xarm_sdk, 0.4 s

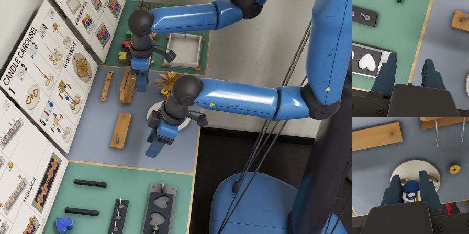R 504 -2 950, 0 -1 -100, 0 -100 1, 28. L 436 246 952, 38 3 -92, 8 -100 0, 40. Base. Camera 296 1131 1954, 6 -71 -70, -99 -12 3
right.set_servo_cartesian([503.8, -1.6, 950.3, 179.6, -0.1, 0.0])
right.set_gripper_position(252)
left.set_servo_cartesian([435.6, 245.9, 952.3, 179.8, -22.4, 4.9])
left.set_gripper_position(361)
base.move(0.0, 0.0, 0.0)

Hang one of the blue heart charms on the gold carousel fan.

right.set_servo_cartesian([502.0, -1.8, 948.7, 180.1, 0.0, 0.5])
right.set_gripper_position(231)
left.set_servo_cartesian([435.8, 245.8, 952.2, 179.8, -22.4, 4.9])
base.move(-0.1, 0.1, 0.0)
